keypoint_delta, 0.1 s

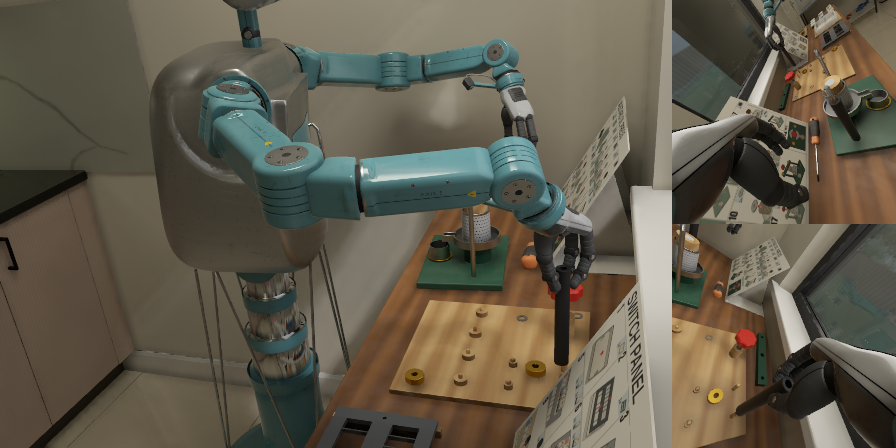R 266 475 833, 0 100 0, 86 0 51, 12, tips 15 32 124, 24 60 125, 6 59 125. L 361 477 1463, 0 100 0, -23 0 97, 58, tips 15 -10 125, 24 -83 125, 7 -83 126. Base. Camera 680, -5 39 92, 99 12 0

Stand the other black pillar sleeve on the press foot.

R495476533510500506489500494t501513496i499492498m500494498 L500500500499500505501500496t500500500i500500500m500500500 B500500500
